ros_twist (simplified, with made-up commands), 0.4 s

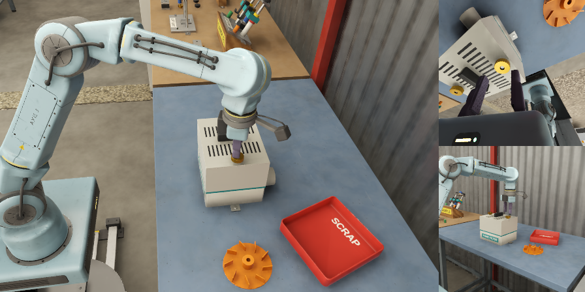R 573 -49 194, 0 0 -100, -33 -94 0, 42. Base. Camera 437 -581 715, 13 72 -68, 99 -15 3

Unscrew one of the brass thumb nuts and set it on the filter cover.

twist: {linear: {x: 0.003, y: -0.001, z: -0.070}, angular: {x: 0.00, y: 0.00, z: 0.00}}
gripper: {position: 0.042}
cmd_vel: {linear: {x: 0.000, y: 0.000}, angular: {z: 0.000}}
